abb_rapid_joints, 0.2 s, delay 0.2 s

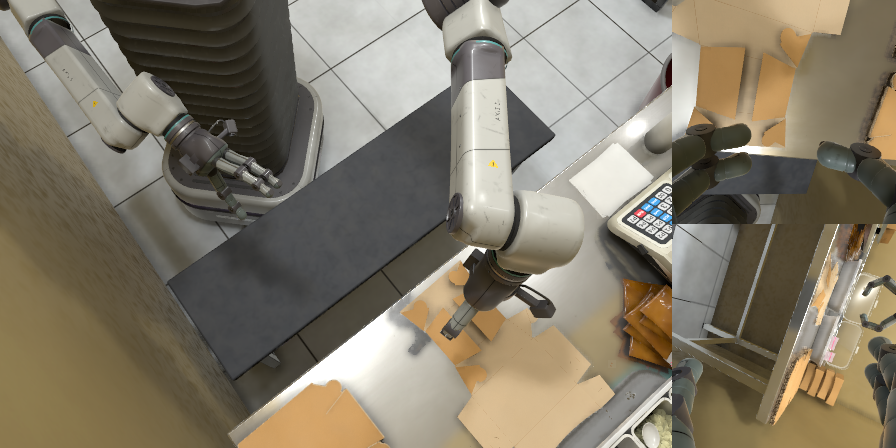R joints 14 8 -48 87 -142 24 135, 449 212 59, 49 78 -39, -6 48 88, 126, tips 0 -75 146, 12 74 147, -12 74 147. L joints 33 47 -14 77 55 -86 147, 605 570 118, 25 -11 -96, 80 -53 27, 45, tips 0 32 130, 12 -30 130, -12 -30 130. Torso joints 323. Camera 750 392 869, -32 -4 -95, -13 99 1
T_ROB_R: MoveAbsJ [14.4,7.5,-48.1,87.0,-141.5,24.2,134.7], vmax, fine, tool0;
T_ROB_R: g_MoveTo 126.1;
T_ROB_R: Set_thumb [0.0,-75.0,145.5];
T_ROB_R: Set_index [11.5,73.7,146.7];
T_ROB_R: Set_middle [-11.5,73.7,146.7];
T_ROB_L: MoveAbsJ [33.1,47.5,-14.0,77.1,55.4,-86.2,147.2], vmax, fine, tool0;
T_ROB_L: g_MoveTo 45.5;
T_ROB_L: Set_thumb [0.0,32.1,129.7];
T_ROB_L: Set_index [11.5,-30.5,130.3];
T_ROB_L: Set_middle [-11.5,-30.5,130.3];
Set_torso [323.3];

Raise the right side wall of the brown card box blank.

T_ROB_R: MoveAbsJ [14.4,7.5,-48.1,86.9,-141.5,24.2,134.7], vmax, fine, tool0;
T_ROB_R: Set_thumb [0.0,-74.9,145.6];
T_ROB_R: Set_index [11.5,73.6,146.7];
T_ROB_R: Set_middle [-11.5,73.6,146.7];
T_ROB_L: MoveAbsJ [33.9,44.1,-14.9,69.8,52.8,-80.2,148.2], vmax, fine, tool0;
T_ROB_L: g_MoveTo 46.0;
T_ROB_L: Set_thumb [0.0,32.0,129.6];
T_ROB_L: Set_index [11.5,-30.3,130.6];
T_ROB_L: Set_middle [-11.5,-30.3,130.6];
